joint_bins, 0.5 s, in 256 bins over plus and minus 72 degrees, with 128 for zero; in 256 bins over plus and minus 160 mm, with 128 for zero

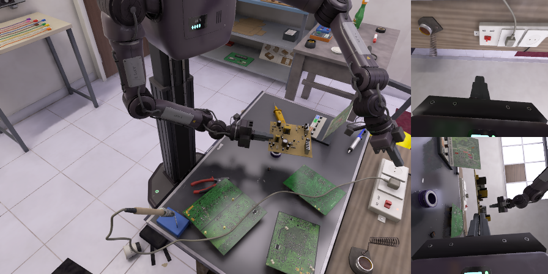R joints 0 6 -80 64 47 24 114, 346 154 135, 78 62 2, -2 -1 100, 2. L joints 70 41 -95 69 -27 -32 115, 718 304 227, 69 16 -71, -22 97 0, 0. Torso joints 807. Base. Camera 769 -493 847, -57 44 -70, 61 79 0

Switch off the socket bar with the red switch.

130 135 125 146 128 118 122 0 128 128 128 128 128 128 128 0 103 128 128 128
